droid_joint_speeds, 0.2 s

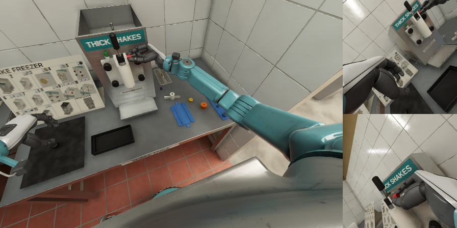R joints 51 22 -38 71 135 -28 -13, 637 -40 1061, 0 100 -1, 96 0 27, 3, tips 16 33 124, 17 58 126, 6 45 62. L joints 32 80 -40 140 25 -53 64, 449 278 969, 31 -5 -95, -94 16 -31, 36, tips 16 -21 124, 24 -72 125, 6 -72 125. Torso joints 300. Base. Camera 138 -25 1344, 53 -20 -82, -35 -94 0

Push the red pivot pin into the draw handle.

[0.00, 0.00, 0.00, 0.00, 0.00, 0.00, 0.00, 1.00, -0.008, -0.065, 0.021, -0.009, 0.063, 0.023, 0.000, 0.000, 0.000, 0.00, 0.00, 0.00, 0.00, 0.00, 0.00, 0.00, 0.63, 0.000, 0.000, 0.000, 0.000, 0.000, 0.000, 0.000, 0.000, 0.000, 0.000, 0.000, 0.000, 0.00]
